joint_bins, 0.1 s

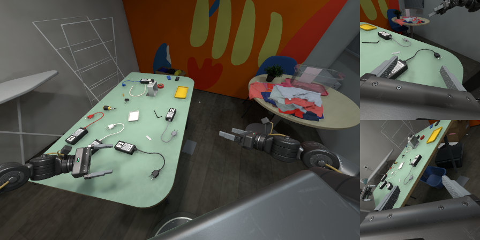R joints -44 54 32 142 -28 -16 -88, 391 -363 158, 83 40 -38, 23 -88 -41, 110. L joints 58 61 -82 104 -24 35 -141, 466 195 105, 2 -95 -32, -99 3 -15, 110. Torso joints 766. Base. Head -19 46. Camera 123 -25 613, 66 -22 -72, -32 -95 0

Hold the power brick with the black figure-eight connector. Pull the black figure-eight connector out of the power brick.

135 141 117 130 127 123 150 255 141 116 120 113 111 137 118 172 128 128 128 128 128 128
